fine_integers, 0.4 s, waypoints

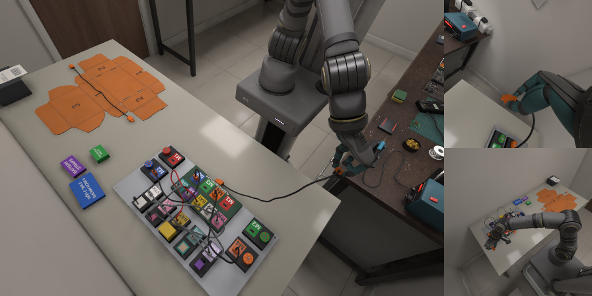R 363 350 261, 6 -5 -100, 14 99 -4, 5, tips 15 27 104, 13 51 106, 6 38 53. Base. Camera 748 312 696, -45 -36 -82, -67 74 5
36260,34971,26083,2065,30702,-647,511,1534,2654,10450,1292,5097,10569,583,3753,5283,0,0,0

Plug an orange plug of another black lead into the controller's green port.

34112,34292,30712,-4299,30066,124,0,1563,4071,10003,1497,3613,10037,582,3754,5273,0,19,0
